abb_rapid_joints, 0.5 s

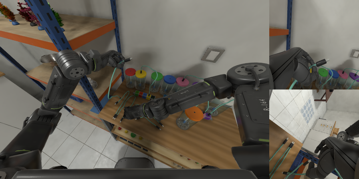R joints 95 34 -124 132 11 -26 0, 386 31 203, 72 35 -60, -55 81 -18, 16, tips 14 20 90, 14 59 91, 6 37 62, -8 34 56, -18 33 50. L joints 46 35 -26 130 53 -70 76, 489 44 443, 12 -81 -57, -98 1 -22, 0, tips 15 -36 89, 15 -50 90, 6 -38 53, -9 -36 47, -18 -35 42. Torso joints 854. Base. Head 0 49. Camera 132 0 672, 66 0 -75, 0 -100 0
T_ROB_R: MoveAbsJ [95.5,34.1,-124.3,132.0,11.2,-26.1,0.5], vmax, fine, tool0;
T_ROB_R: g_MoveTo 15.6;
T_ROB_R: Set_thumb [13.8,19.8,90.4];
T_ROB_R: Set_index [14.0,59.3,91.2];
T_ROB_R: Set_middle [5.7,36.7,62.4];
T_ROB_R: Set_ring [-8.2,33.6,55.8];
T_ROB_R: Set_little [-18.2,33.0,49.9];
T_ROB_L: MoveAbsJ [46.2,34.8,-25.8,129.9,52.6,-69.7,75.6], vmax, fine, tool0;
T_ROB_L: g_MoveTo 0.0;
T_ROB_L: Set_thumb [14.7,-36.3,89.3];
T_ROB_L: Set_index [15.3,-50.0,90.4];
T_ROB_L: Set_middle [5.6,-37.6,52.6];
T_ROB_L: Set_ring [-8.8,-35.8,47.1];
T_ROB_L: Set_little [-18.4,-35.3,42.4];
Set_torso [854.2];
Set_base [0.0,0.0,0.0];
Set_head [-0.1,48.6];

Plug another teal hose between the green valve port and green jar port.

T_ROB_R: MoveAbsJ [106.2,23.5,-121.5,129.3,24.1,-32.3,3.5], vmax, fine, tool0;
T_ROB_R: g_MoveTo 16.1;
T_ROB_R: Set_thumb [14.1,19.0,90.7];
T_ROB_R: Set_index [13.7,59.9,91.3];
T_ROB_R: Set_middle [5.7,36.7,62.5];
T_ROB_R: Set_little [-17.2,32.3,50.0];
T_ROB_L: MoveAbsJ [75.1,41.5,-36.9,115.9,83.7,-71.4,78.5], vmax, fine, tool0;
T_ROB_L: Set_thumb [20.7,-61.1,67.3];
T_ROB_L: Set_index [21.3,-24.9,69.9];
T_ROB_L: Set_middle [5.6,-37.7,52.6];
T_ROB_L: Set_ring [-9.0,-35.9,47.0];
T_ROB_L: Set_little [-17.8,-34.5,42.9];
Set_torso [853.1];
Set_base [-0.1,-0.2,0.0];
Set_head [0.1,48.6];
